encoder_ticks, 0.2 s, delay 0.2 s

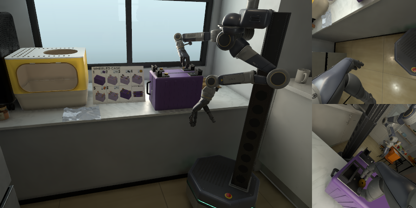R joints 37 79 -91 54 113 -105 -122, 481 -233 965, -2 1 -100, -79 61 2, 28, tips 15 25 124, 24 69 125, 6 68 125, -10 40 66, -21 39 59. L joints -13 -57 17 129 0 -63 -1, 128 306 812, -44 26 -86, -90 -4 44, 96, tips 15 12 123, 21 -106 124, 4 -106 125, -13 -107 122, -28 -104 102. Torso joints 638. Base. Camera -150 1357 1392, 44 -80 -41, -87 -50 3
2468,2951,1016,2663,3339,857,659,28,15,25,124,24,69,125,6,68,125,-10,40,66,-21,39,59,1900,1398,2242,3514,2048,1334,2034,96,15,12,123,21,-106,124,4,-106,125,-13,-107,122,-28,-104,102,638,0,0,2048

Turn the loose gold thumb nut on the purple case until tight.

2470,2950,1016,2667,3336,862,667,22,15,28,124,24,65,125,6,63,125,-10,40,66,-21,39,59,1900,1398,2242,3514,2049,1333,2034,96,15,12,123,21,-106,124,4,-106,125,-13,-107,122,-28,-104,102,638,0,0,2048
